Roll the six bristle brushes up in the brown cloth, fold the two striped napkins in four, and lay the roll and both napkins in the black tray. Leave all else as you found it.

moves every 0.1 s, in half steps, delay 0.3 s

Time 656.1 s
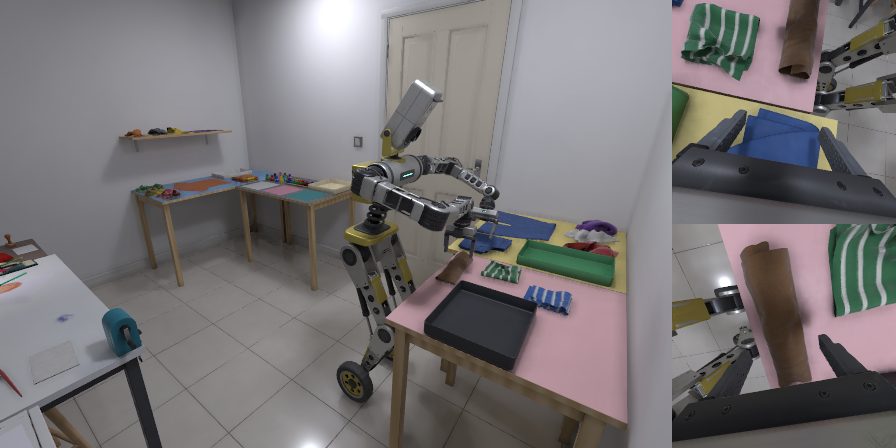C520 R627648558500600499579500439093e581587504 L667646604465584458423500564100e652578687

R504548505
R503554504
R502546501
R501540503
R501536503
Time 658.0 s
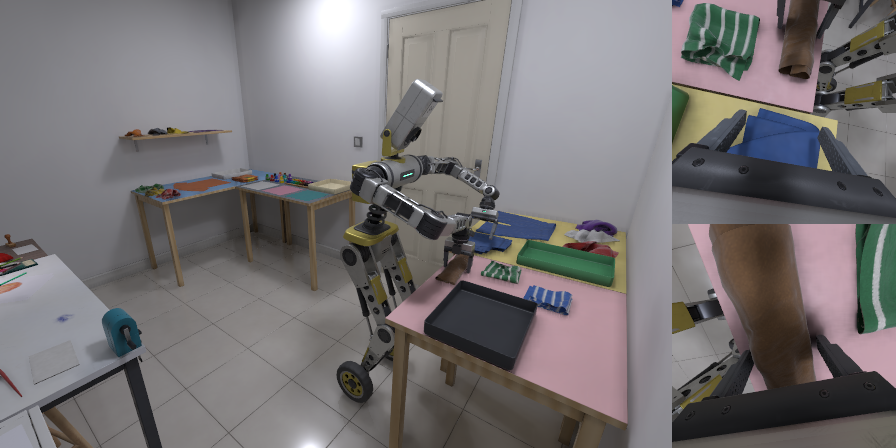C520 R628666559500600499579500439085e580595507 L667646604465584458423500564100e652578687

R500500500500500500497
R500500500500500500497
R500500500500500500497
R500500500500500500497
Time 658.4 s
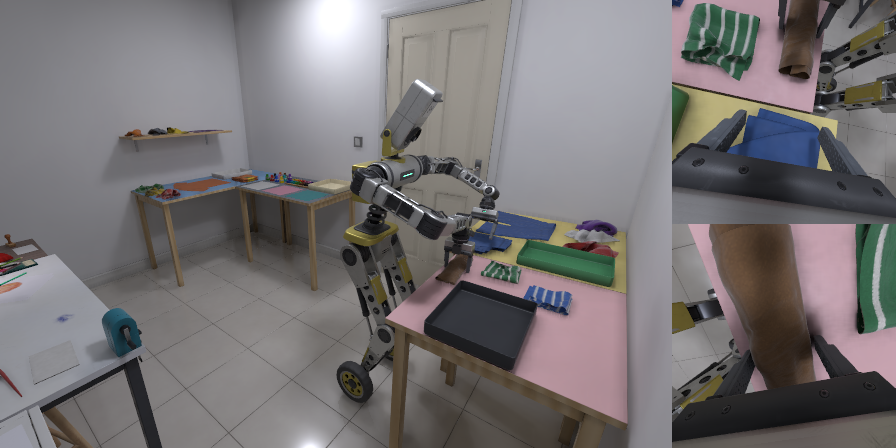C520 R628666559500600499579500439079e580595507 L667646604465584458423500564100e652578687

R500500500500500500497
R500500500500500500497
R500500500500500500497
R500500500500500500497
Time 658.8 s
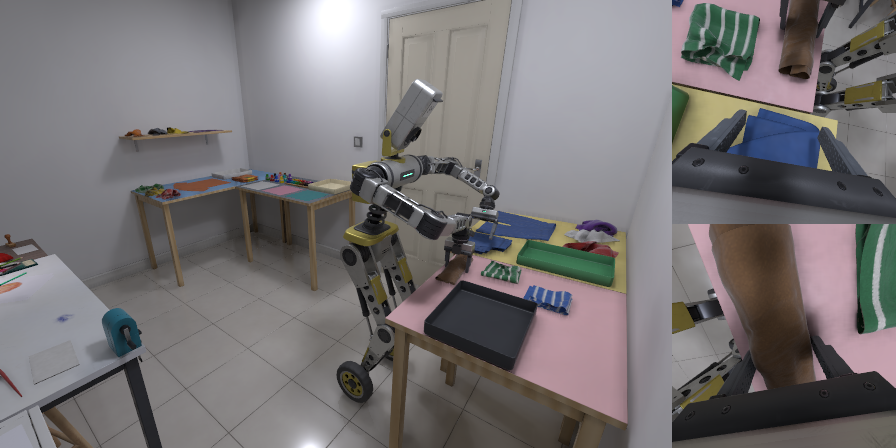C520 R628666559500600499579500439073e580595507 L667646604465584458423500564100e652578687

R500500500500500500497
R500500500500500500497
R500500500500500500497
R500500500500500500497
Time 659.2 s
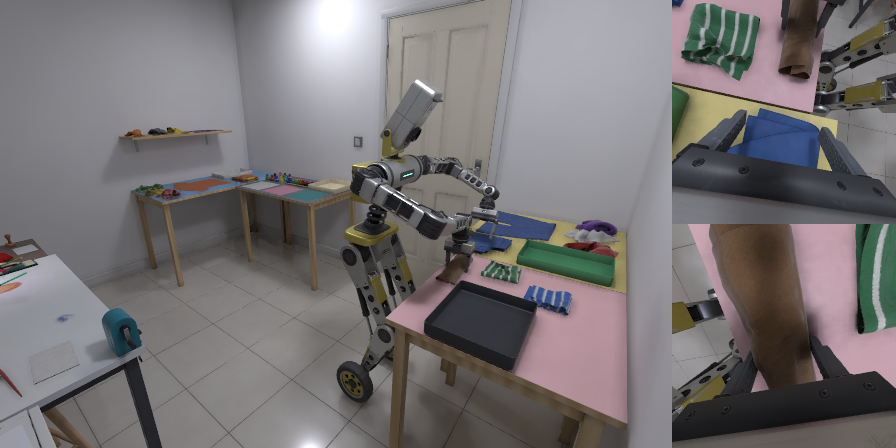C520 R628666559500600499579500439067e580595507 L667646604465584458423500564100e652578687

R500500500500500500497
hold
hold
hold
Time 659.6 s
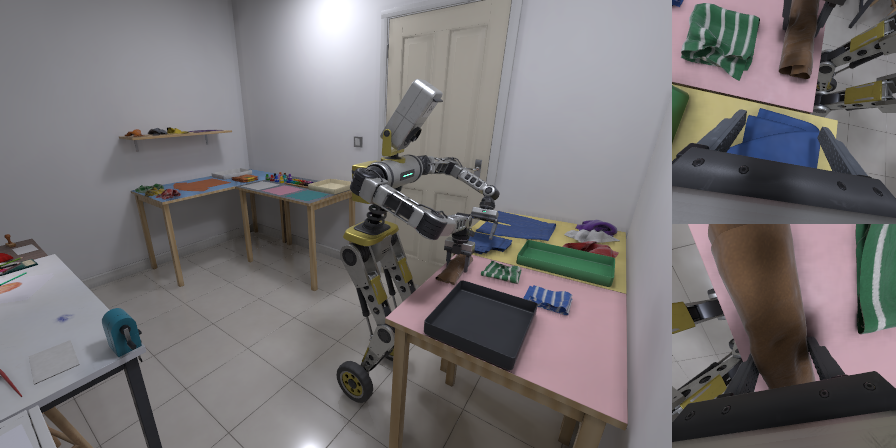C520 R628666559500600499579500439061e580595507 L667646604465584458423500564100e652578687

R500500500500500500497
hold
R500500500500500500497
hold
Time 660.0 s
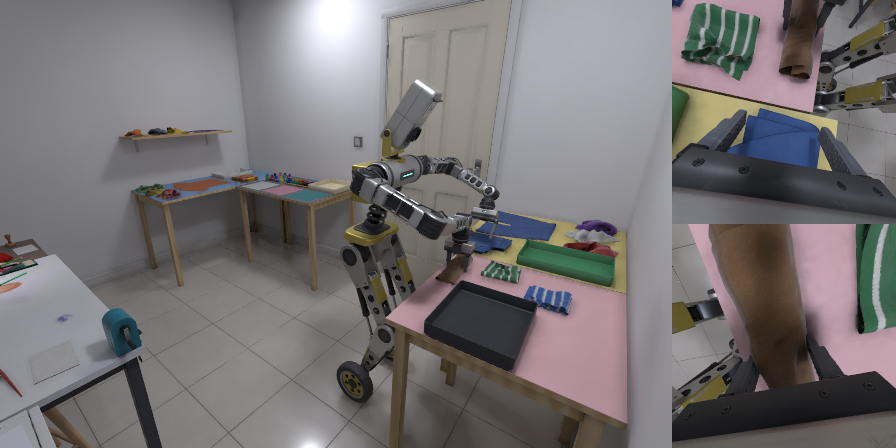C520 R628666559500600499579500439059e580595507 L667646604465584458423500564100e652578687

R500500500500500500497
hold
hold
hold
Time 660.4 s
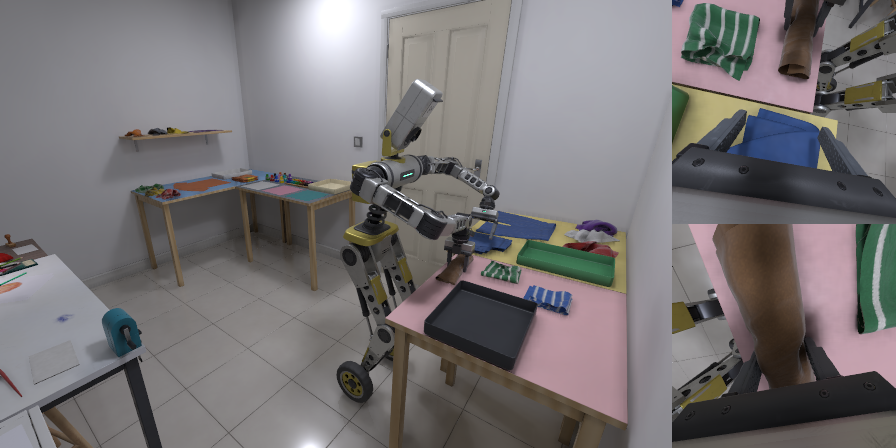C520 R628666559500600499579500439056e580595507 L667646604465584458423500564100e652578687

hold
hold
hold
hold
hold
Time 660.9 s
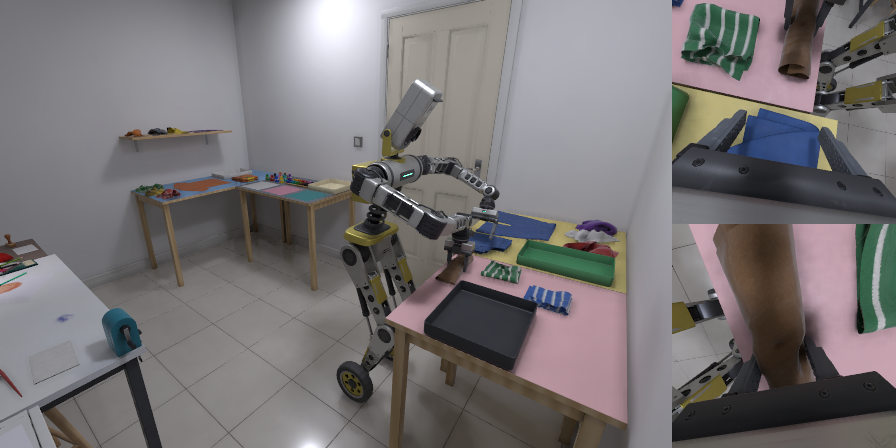C520 R628666559500600499579500439055e580595507 L667646604465584458423500564100e652578687

hold
R500500500500500500495
hold
R494502506
hold
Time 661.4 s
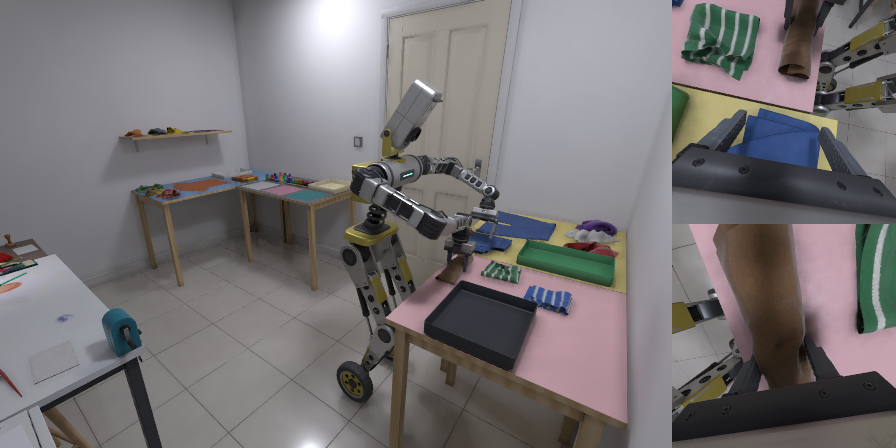C520 R628666559500600499579500439055e581595507 L667646604465584458423500564100e652578687

R490500510503498504505
R497498501
R493496508
R497492505
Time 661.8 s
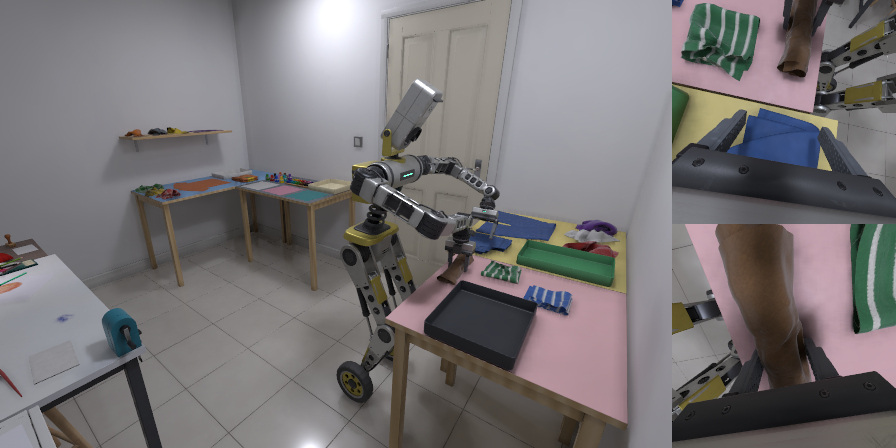C520 R628665559501600499579499439055e581595507 L667646604465584458423500564100e652578687

R490492513503500502505
R496496503502500501505
R498502499502500501505
R500504500500500500505
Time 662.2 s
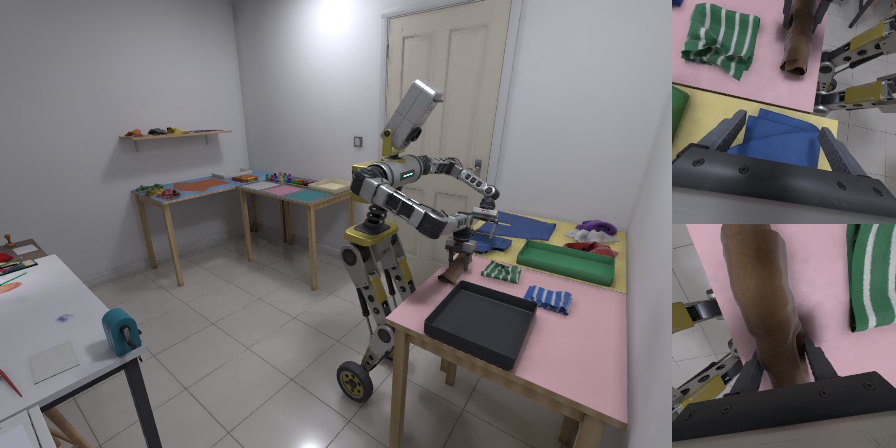C520 R628663559500600499579499439050e581594507 L667646604465584458423500564100e652578687

R500502500500500500505
R499500502500500500505
R499500502500500500505
R500502500500500500505
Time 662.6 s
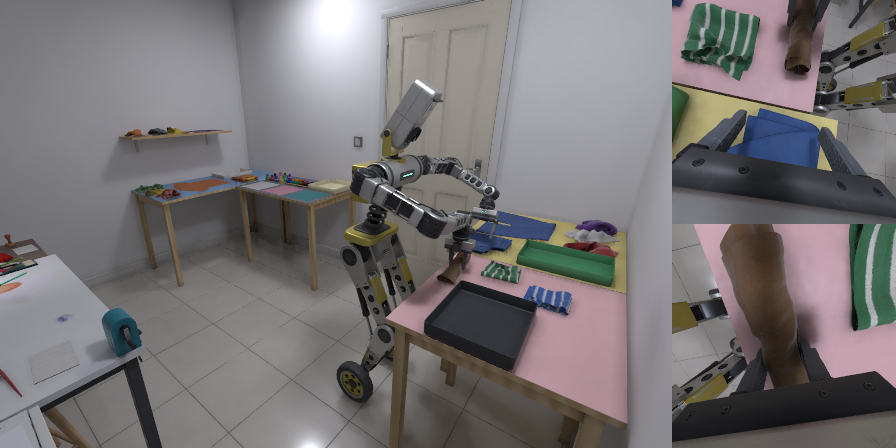C520 R628663559500600499579499439041e581594507 L667646604465584458423500564100e652578687

R500504500501500503505
R498504499501500503505
R498506499500500500505
hold
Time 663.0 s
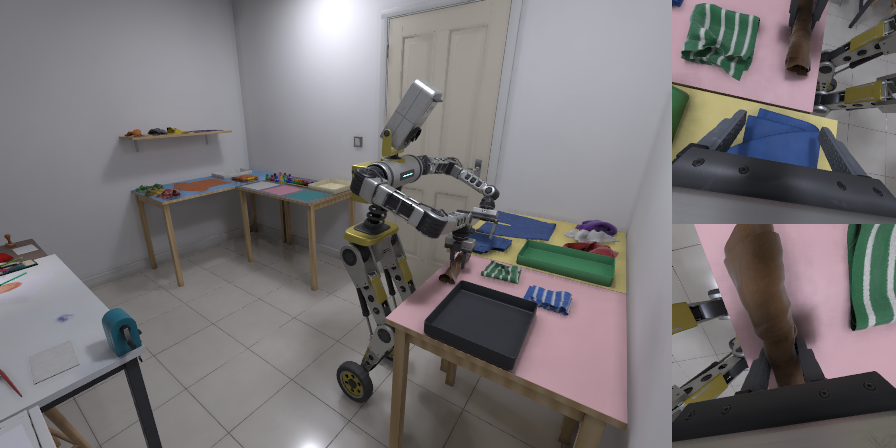C520 R628663559501600499579499439033e581594507 L667646604465584458423500564100e652578687

R497506501500500500505
hold
R501508498499500502505
hold
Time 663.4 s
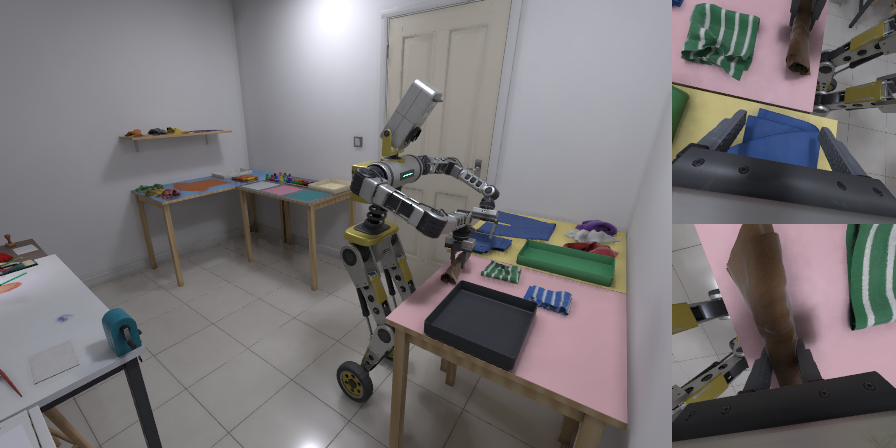C520 R628662559500600500579500439030e581594507 L667646604465584458423500564100e652578687

R506508490498500499500
hold
hold
hold
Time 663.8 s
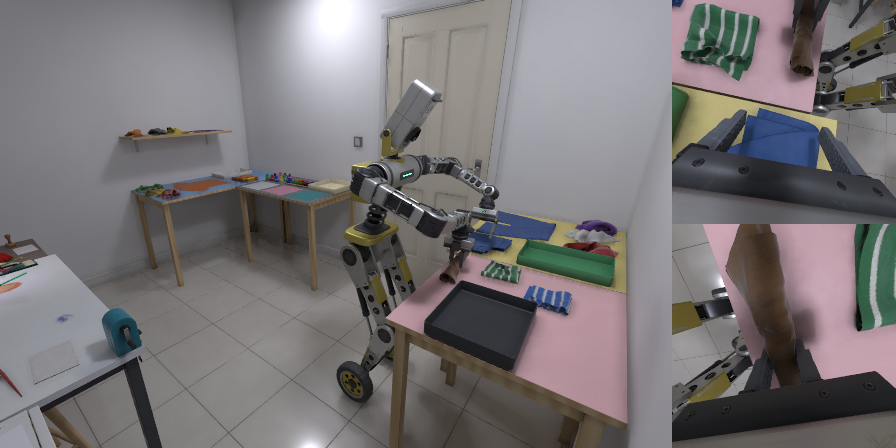C520 R627662561499600500580501439030e581594507 L667646605465584458423500564100e652578687

hold
hold
hold
hold
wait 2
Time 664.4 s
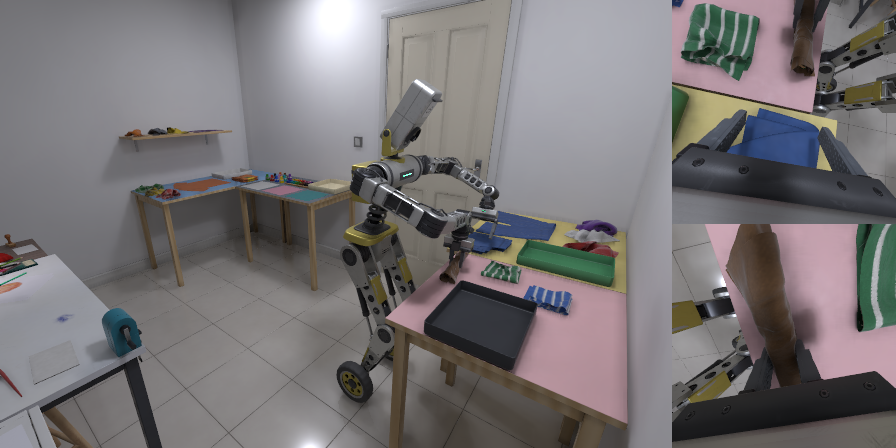C520 R627662560499600501580501440030e581594507 L667646604465584458423500564100e652578687

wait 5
R509504489
R509502489
R509498489
R509494489
R508490491499502497505
R506486494
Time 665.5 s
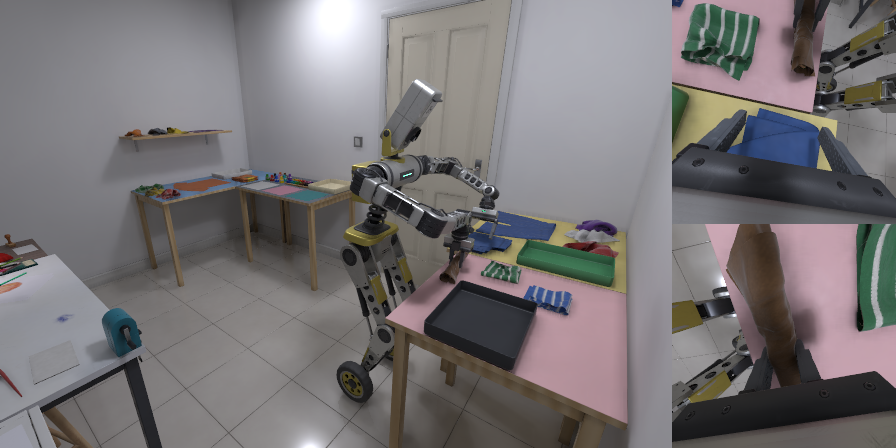C520 R627662560499600500580501440029e581594507 L667646604465584458423500564100e652578687

R506482494498502499505
R507480492
R509478492
R510476490
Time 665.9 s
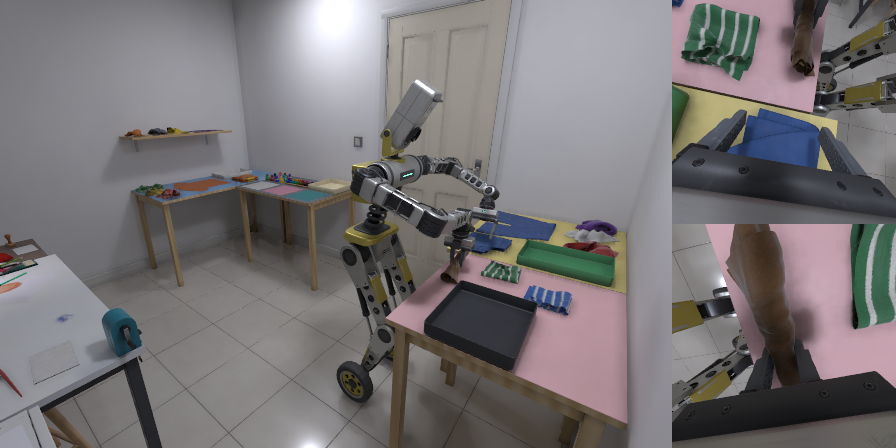C520 R627660560499600501580502440028e581593506 L667646604465584458423500564100e652578687

R511472488
R515468481
R517466478
R517462478
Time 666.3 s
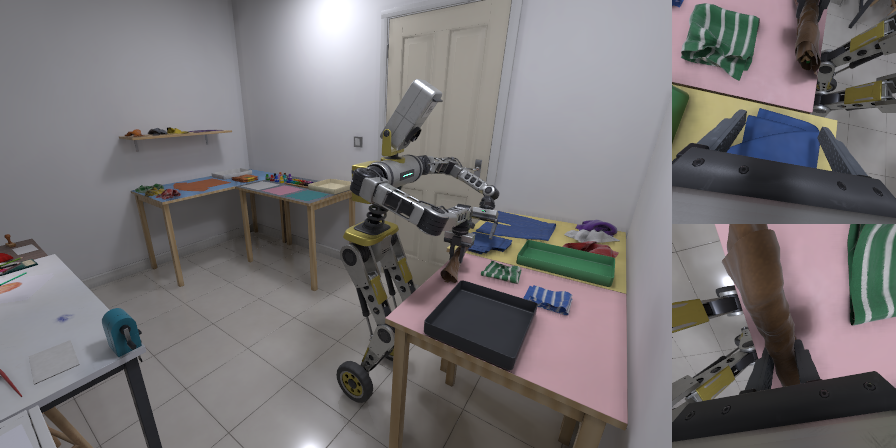C520 R626655561497600501580503440028e581590505 L667646604465584458423500564100e652578687

R517458478
R516456475
R517454473
R516450475
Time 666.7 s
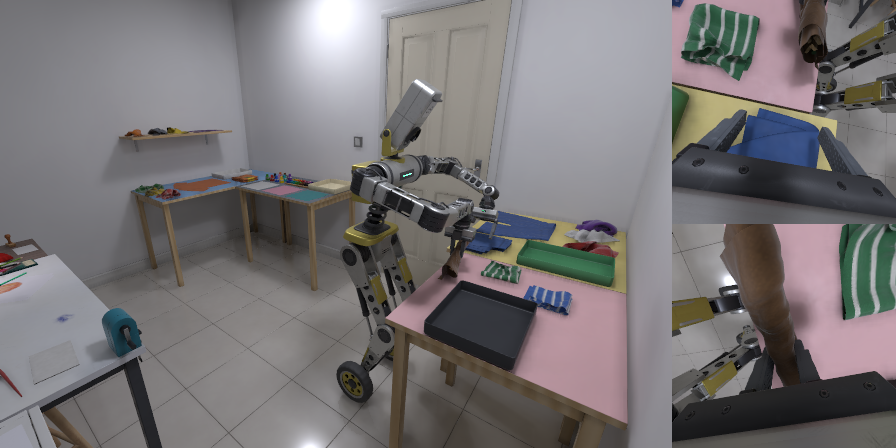C520 R626648560497600502580503440028e581586504 L667646604465584458423500564100e652578687

R516448475
R517450473
R517468478
hold
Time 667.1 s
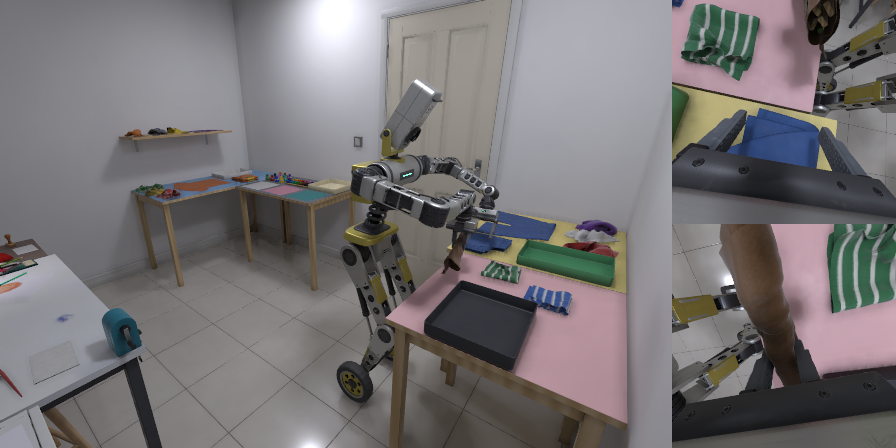C520 R626638558497600501580503440028e581581502 L667646604465584458423500564100e652578687

R506498494499502497505
hold
hold
hold
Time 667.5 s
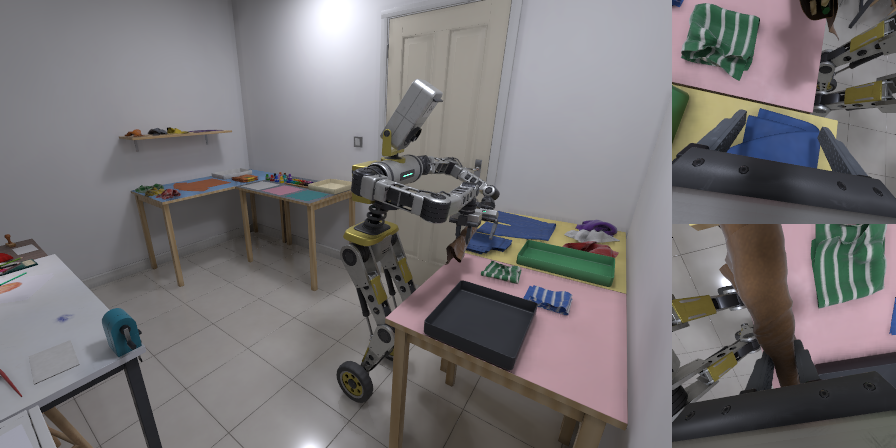C520 R629633554499600500579500439028e581579501 L667646604465584458423500564100e653578687

hold
hold
hold
hold
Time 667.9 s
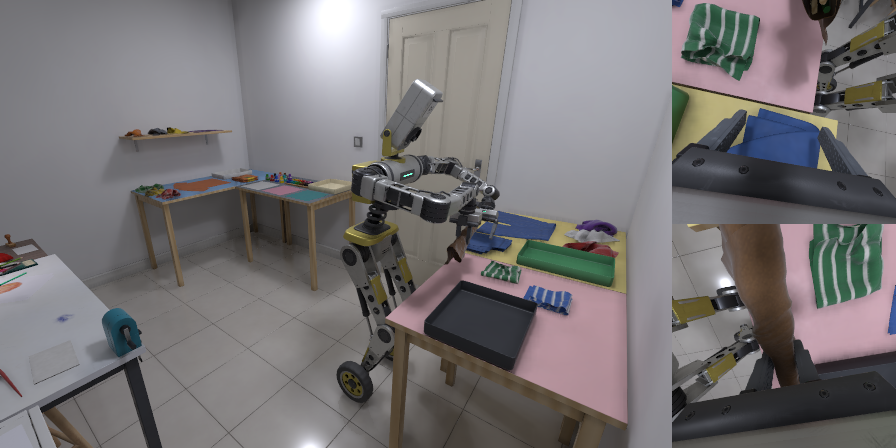C520 R629633554500600500579500439027e581579501 L667646604465584458423500564100e652578687

hold
hold
hold
hold
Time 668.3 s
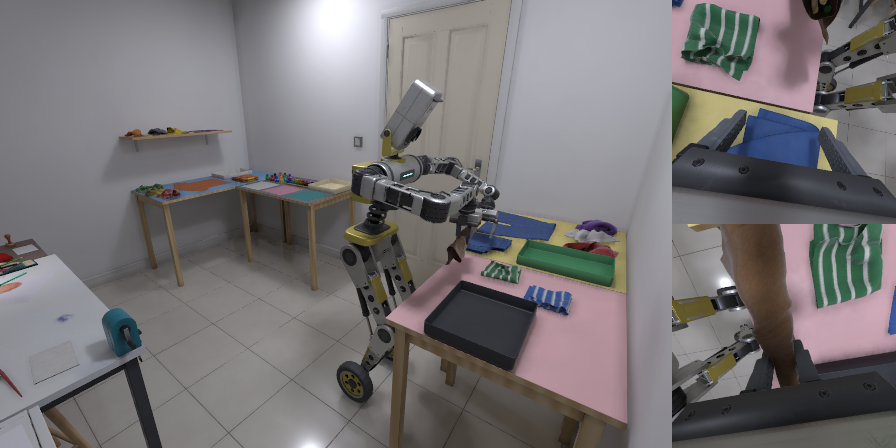C520 R629633554500600500579500439027e581579501 L667646604465584458423500564100e652578687

hold
hold
hold
hold
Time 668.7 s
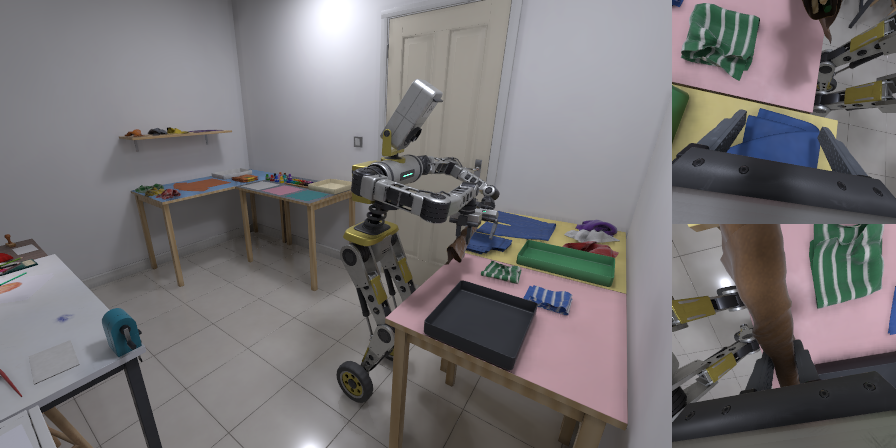C520 R629633554500600500579500439027e581579501 L667646604465584458423500564100e652578687

hold
hold
hold
R498498495
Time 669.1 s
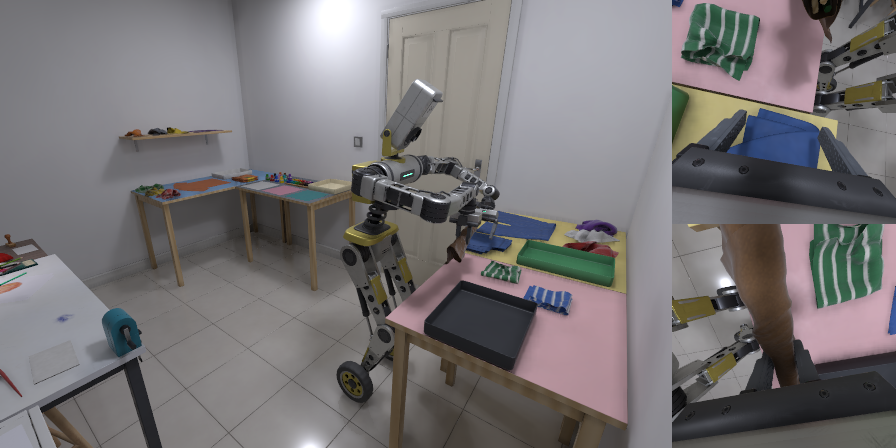C520 R629633554500600500579500439027e581579501 L667646604465584458423500564100e652578687

R495496465
R490492432500502500500
R486490419 L500500500
R483492419500502500500
R485494420499504502500
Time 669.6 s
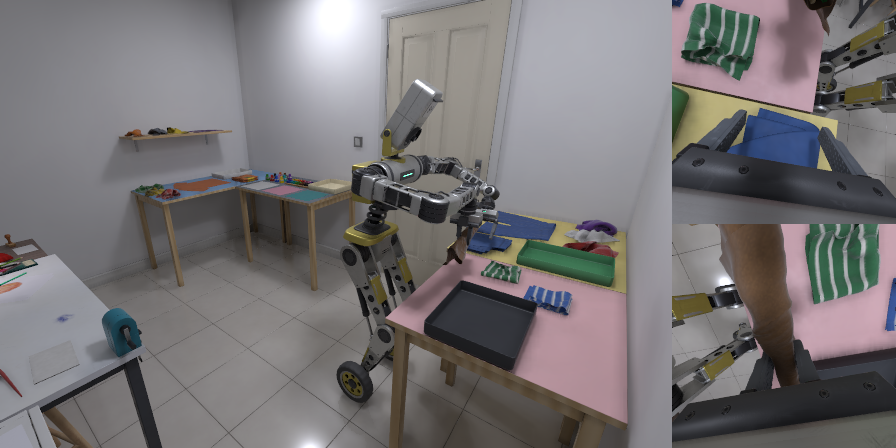C520 R627632547500600500579500438027e576578496 L667646604465584458423500564100e652578687

R487494421499504502500
R489496422500504500500
R488498424
R489498425500502500500
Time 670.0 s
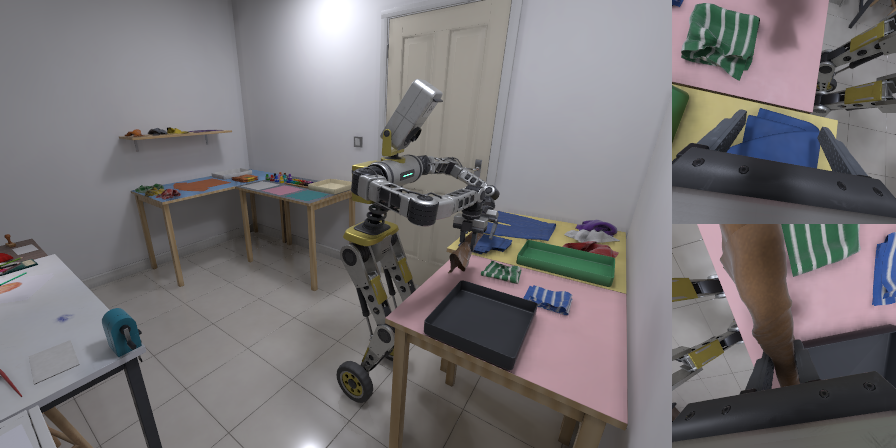C520 R624631529500600500577500436027e565576488 L667646604465584458423500564100e652578687

R489498425498504499500
R488498427
R489500430500502500500
R491500431500502500500
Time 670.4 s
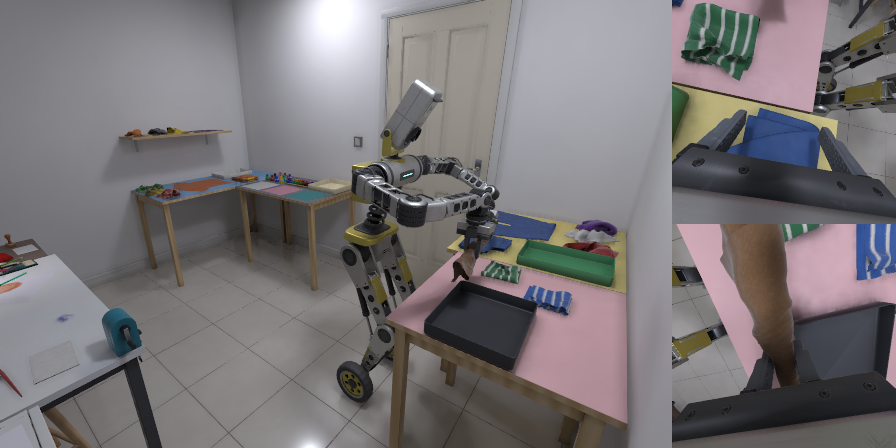C520 R622630512500600500576500435027e556575483 L667646604465584458423500564100e652578687

R491502431500504500500
R493504432
R492506433
R492506433500502500500
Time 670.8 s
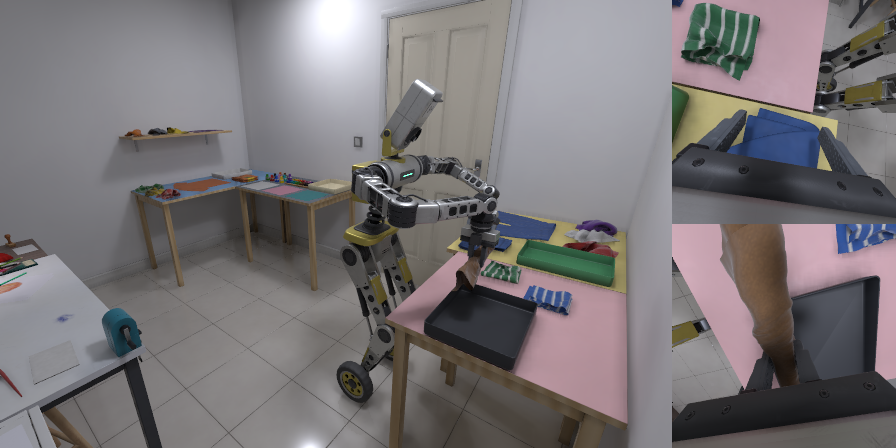C520 R619630497500600500574500433027e549575480 L667646604465584458423500564100e652578687

R493508434
R494510437498502499500
R494512437498504499500
R493512439
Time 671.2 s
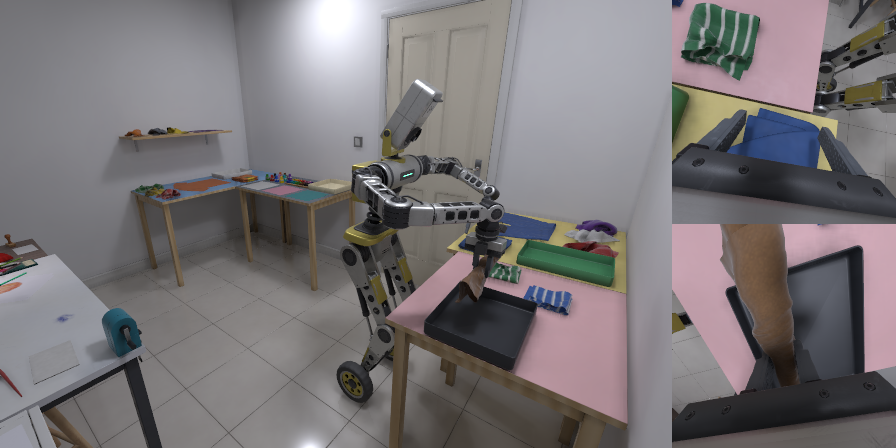C520 R618632482500600500573500432027e546575480 L667646604465584458423500564100e652578687

R495512444500502500500
R496506466
R500502488
hold
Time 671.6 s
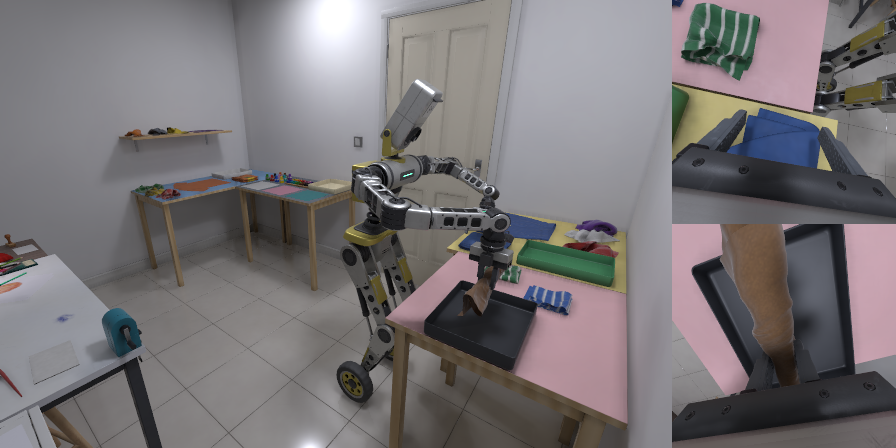C520 R616635468500600500572500430027e545576479 L667646604465584458423500564100e652578687

hold
hold
hold
hold
